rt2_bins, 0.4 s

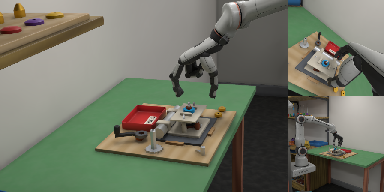R 578 -39 142, -1 -1 -100, 98 18 -1, 94, tips 22 8 176, 34 124 178, 9 124 178, -14 57 94, -30 56 84. Base. Camera -66 1254 659, 52 -78 -34, -84 -53 -6

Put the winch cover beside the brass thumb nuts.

0 133 157 117 128 128 128 78 128 128 128 128 128 128 128 128 128 128 128 128 128 128 128 128 128 128
